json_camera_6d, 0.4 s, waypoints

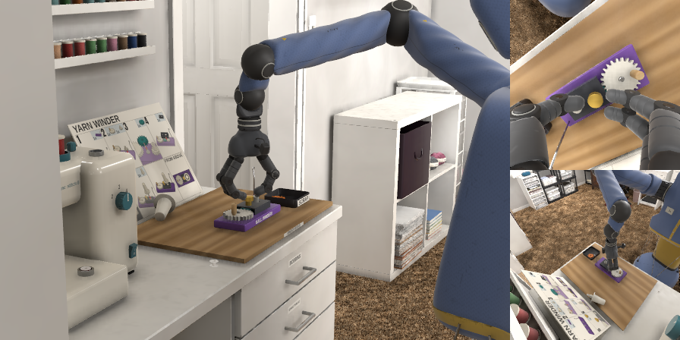R -16 69 2140, -1 97 24, -88 10 -45, 31, tips 0 -28 158, 15 25 160, -15 26 160. Camera 1426, 0 -97 -23
{"arm": {"position": [-0.016, 0.069, 2.140], "rotation": [0.466, 0.213, -0.859, -0.885, 0.103, -0.454], "gripper": 0.031, "thumb": [0.000, -0.028, 0.158], "index": [0.015, 0.025, 0.160], "middle": [-0.015, 0.026, 0.160]}}

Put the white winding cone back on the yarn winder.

{"arm": {"position": [-0.026, 0.056, 2.137], "rotation": [0.591, 0.218, -0.776, -0.806, 0.156, -0.571], "gripper": 0.041, "thumb": [0.000, -0.033, 0.158], "index": [0.015, 0.031, 0.160], "middle": [-0.015, 0.031, 0.160]}}
